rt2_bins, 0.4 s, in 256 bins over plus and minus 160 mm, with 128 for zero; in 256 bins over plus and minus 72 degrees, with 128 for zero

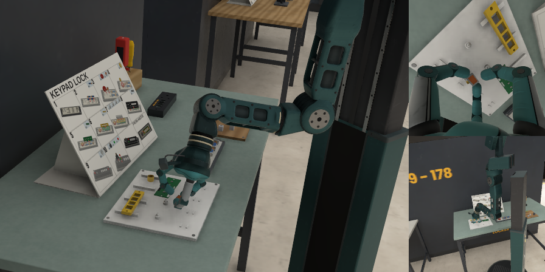R 402 -149 46, 17 -29 -94, -55 -82 15, 26, tips 0 -23 136, 15 8 134, -20 11 136. Base. Camera 1160 766 744, -62 -68 -40, -76 64 9

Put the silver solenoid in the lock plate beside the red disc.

0 64 82 137 133 132 86 236 128 128 128 128 128 128 128 128 128 128 128 128
